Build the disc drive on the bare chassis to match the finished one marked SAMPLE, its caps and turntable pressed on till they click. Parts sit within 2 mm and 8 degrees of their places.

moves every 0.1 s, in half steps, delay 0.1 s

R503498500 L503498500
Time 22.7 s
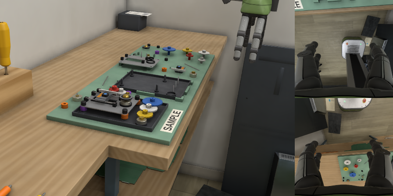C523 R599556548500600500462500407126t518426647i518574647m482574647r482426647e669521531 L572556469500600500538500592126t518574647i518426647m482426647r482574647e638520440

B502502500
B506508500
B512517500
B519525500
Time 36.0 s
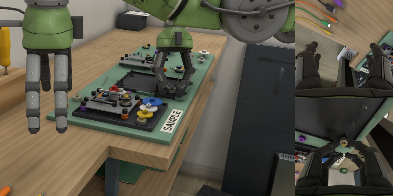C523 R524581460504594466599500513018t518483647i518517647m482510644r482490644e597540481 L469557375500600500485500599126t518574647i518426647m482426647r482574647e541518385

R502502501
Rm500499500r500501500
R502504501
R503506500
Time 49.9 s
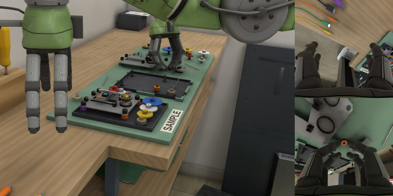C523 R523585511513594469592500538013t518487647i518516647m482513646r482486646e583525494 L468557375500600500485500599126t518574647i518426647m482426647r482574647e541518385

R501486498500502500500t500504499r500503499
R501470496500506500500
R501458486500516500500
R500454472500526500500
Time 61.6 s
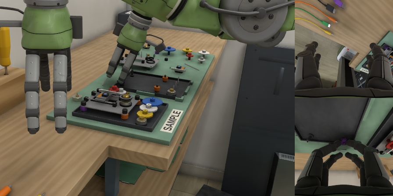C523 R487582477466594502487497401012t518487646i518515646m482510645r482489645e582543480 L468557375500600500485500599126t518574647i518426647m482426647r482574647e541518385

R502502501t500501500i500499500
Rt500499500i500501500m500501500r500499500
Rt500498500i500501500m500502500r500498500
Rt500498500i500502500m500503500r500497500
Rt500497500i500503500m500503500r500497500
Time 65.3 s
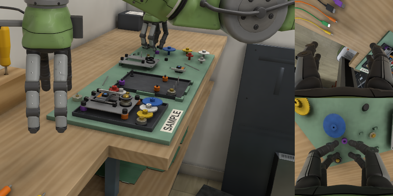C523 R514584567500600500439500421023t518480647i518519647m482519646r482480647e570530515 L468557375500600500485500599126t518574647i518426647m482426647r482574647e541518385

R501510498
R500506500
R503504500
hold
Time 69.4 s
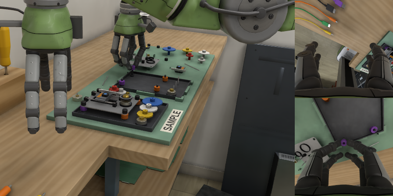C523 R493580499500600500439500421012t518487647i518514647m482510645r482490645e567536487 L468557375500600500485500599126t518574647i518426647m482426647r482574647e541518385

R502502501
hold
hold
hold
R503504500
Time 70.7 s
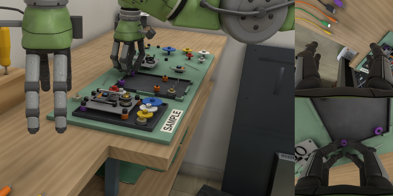C523 R493584499499600501439500421013t518486647i518515647m482510645r482490645e568538487 L468557375500600500485500599126t518574647i518426647m482426647r482574647e541518385

Rt500498500i500502500m500503500r500497500
Rt500497500i500503500m500503500r500497500
Rt500497500m500505501r500495501
Rm500505501r500495501
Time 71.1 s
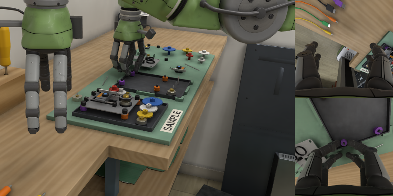C523 R493584499499600501439500421019t518483647i518518647m482513645r482487645e568538487 L468557375500600500485500599126t518574647i518426647m482426647r482574647e541518385

hold
Rm500503501r500497501
R503496502t500498500i500502500m500504501r500496501
R505476504t500492500i500507500m500509501r500491501
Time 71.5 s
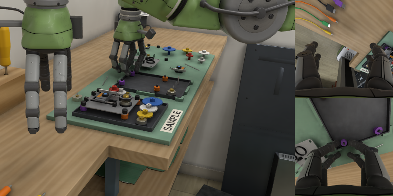C523 R493584499499600501439500421022t518481647i518519647m482518647r482482647e568538487 L468557375500600500485500599126t518574647i518426647m482426647r482574647e541518385

R511456511500502500500t500490500i500510500m500511500r500489500
R527456537502506501500
R544464560503508502500
R553478575502508504500
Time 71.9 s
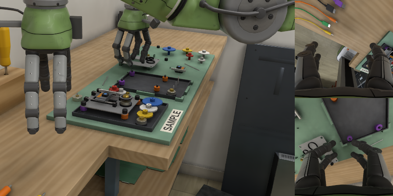C523 R498576507498600502436500423040t518472647i518528647m482528647r482472647e572536489 L468557375500600500485500599126t518574647i518426647m482426647r482574647e541518385

R557492583502508504500
R558498584505508504500
R558498584506508502500
R557500583506508502500
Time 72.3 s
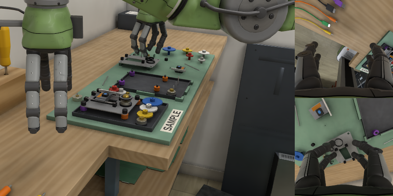C523 R511574525494600504432499427041t518472647i518529647m482529647r482472647e580538493 L468557375500600500485500599126t518574647i518426647m482426647r482574647e541518385

R558500582503508502500
R558498582503508502500
R559498583506508502500
R558500582506508502500
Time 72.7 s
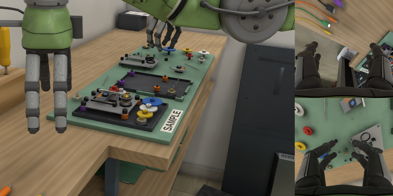C523 R523574543492599507428499431041t518472647i518529647m482529647r482472647e586539496 L468557375500600500485500599126t518574647i518426647m482426647r482574647e541518385

R558500582505508504500
R557498583505508504500
R556498580506508502500
R551502574506508502500
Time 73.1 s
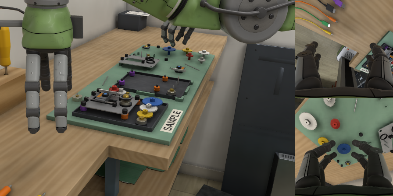C523 R536574561490599511424499435041t518472647i518529647m482529647r482472647e590540500 L468557375500600500485500599126t518574647i518426647m482426647r482574647e541518385

R546508564504508501500
R534518544504506501500
R519524525
R508516509502502501500
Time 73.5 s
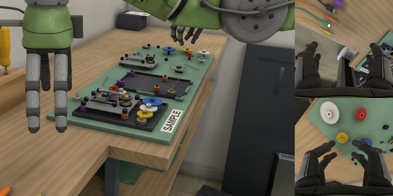C523 R543578572489599513421500438041t518471647i518529647m482529647r482472647e591541503 L468557375500600500485500599126t518574647i518426647m482426647r482574647e541518385

hold
hold
hold
hold
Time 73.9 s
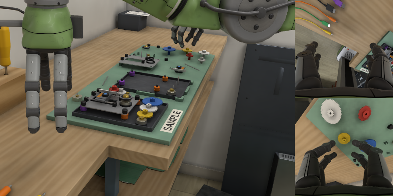C523 R543579572489598514421500439041t518471647i518529647m482529647r482472647e592541503 L468557375500600500485500599126t518574647i518426647m482426647r482574647e541518385

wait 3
R500510497
R500520497
R501522498
R501516498
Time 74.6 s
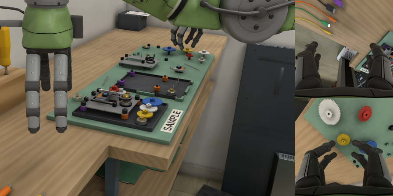C523 R543582572489598514421500439041t518471647i518529647m482529647r482472647e592542503 L468557375500600500485500599126t518574647i518426647m482426647r482574647e541518385

R501512498
R503508500
hold
hold
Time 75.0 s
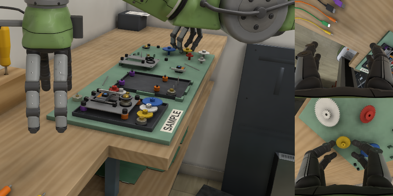C523 R543584572489598514421500439041t518471647i518529647m482529647r482472647e592543502 L468557375500600500485500599126t518574647i518426647m482426647r482574647e541518385

Rt500503500i500496500m500497500r500503500
Rt500505500i500494500m500495500r500505500
Rt500505500m500495500r500505500
Rt500502500i500498500m500498500r500502500
Rt500505498i500493498m500494498r500506498
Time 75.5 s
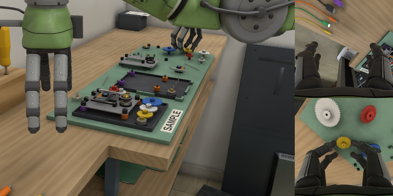C523 R543584572489598514421500439032t518476647i518524647m482524647r482476647e592543502 L468557375500600500485500599126t518574647i518426647m482426647r482574647e541518385

Rt500505499
R501496498m500495499r500505499
R501480498
R501464493
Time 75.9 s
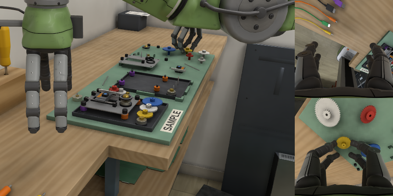C523 R543584572489598514421500439029t518477647i518522646m482519645r482481645e592543502 L468557375500600500485500599126t518574647i518426647m482426647r482574647e541518385

R496458466500504500500
R491460437500506500500
R486474415500508500500
R484490401500508500500
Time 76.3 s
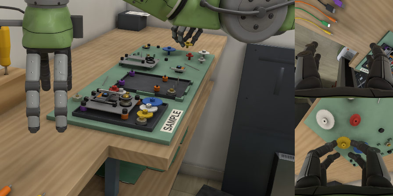C523 R541575562489598515419500441029t518478647i518523646m482519645r482482645e594542496 L468557375500600500485500599126t518574647i518426647m482426647r482574647e541518385

R484498398498508499500
R481500398497508500500
R472500404497506500500
R464500407498506499500
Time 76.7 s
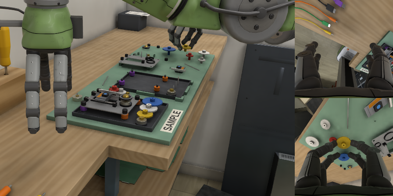C523 R537575540490598515416500446029t518478647i518523646m482519645r482482645e599544487 L468557375500600500485500599126t518574647i518426647m482426647r482574647e541518385

R458502405498508499500
R457502402499508502500
R463500399499508502500
R471498395497506500500
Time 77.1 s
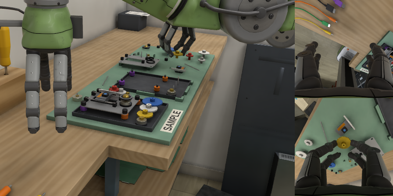C523 R527575520492598516413501451029t518478647i518523646m482519645r482482645e598544484 L468557375500600500485500599126t518574647i518426647m482426647r482574647e541518385

R483498412497506500500
R492500433
R495500442499504502500
R496500441499504502500e501494493
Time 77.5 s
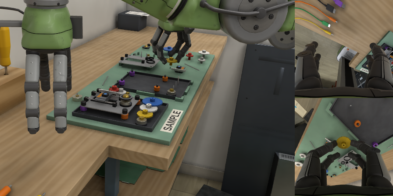C523 R523575502493598516411501455029t518478647i518523646m482519645r482482645e597544482 L468557375500600500485500599126t518574647i518426647m482426647r482574647e541518385

R500500423499504502500
R506500405497506500500
R511500409497506500500
R514502424497506500500
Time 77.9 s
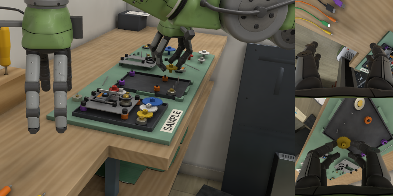C523 R523575484493598516409500459029t518478647i518523646m482519645r482482645e598543480 L468557375500600500485500599126t518574647i518426647m482426647r482574647e541518385

R511510447
R505516468500502500500
R503510487
R502504497
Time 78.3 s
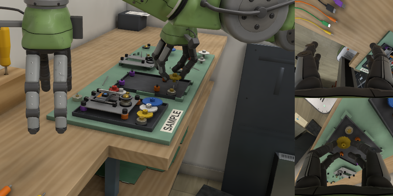C523 R524577473493598517408500461029t518478647i518523646m482519645r482482645e598545479 L468557375500600500485500599126t518574647i518426647m482426647r482574647e541518385

R502500501497500500500
hold
hold
hold
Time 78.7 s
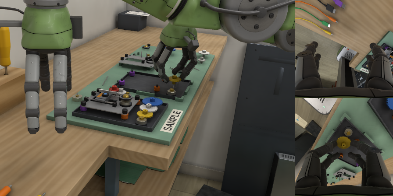C523 R524578473493598516408500461029t518478647i518523646m482519645r482482645e598545479 L468557375500600500485500599126t518574647i518426647m482426647r482574647e541518385

hold
hold
R503500502
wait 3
R502500501501500498500
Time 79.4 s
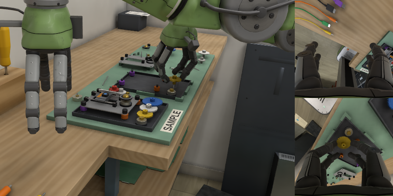C523 R524578474493598516408500461029t518478647i518523646m482519645r482482645e598545479 L468557375500600500485500599126t518574647i518426647m482426647r482574647e541518385

R502502501
R502504501
R502504501498500499500e502494501
R502504501e502492501 Le500500500
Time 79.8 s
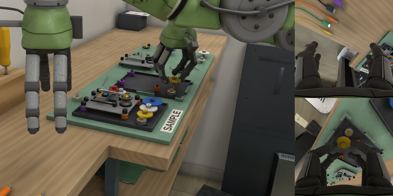C523 R524579474495599516408501461029t518478647i518523646m482519645r482482645e598544479 L468557375500600500485500599126t518574647i518426647m482426647r482574647e541517385

R503504500
R504504501
hold
hold
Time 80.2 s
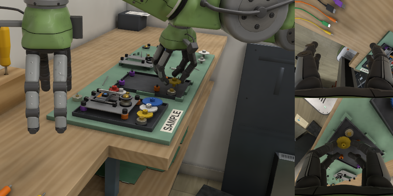C523 R524579474495599516408501461029t518478647i518523646m482519645r482482645e598544479 L468557375500600500485500599126t518574647i518426647m482426647r482574647e541518385

hold
R503504500
R503512500
R502516501
R502514501
